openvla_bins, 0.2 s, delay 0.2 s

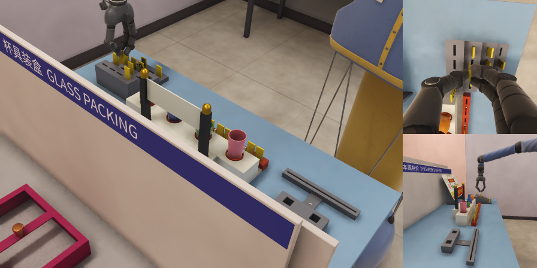R -284 -300 1542, -6 75 66, 65 -47 60, 0, tips 0 -12 176, 15 10 178, -15 10 178. Base. Camera 942, 6 -75 -65

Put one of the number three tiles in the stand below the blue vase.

146 132 105 127 127 129 1 128 128 128 128 128 128 128 128 128 128 128 128
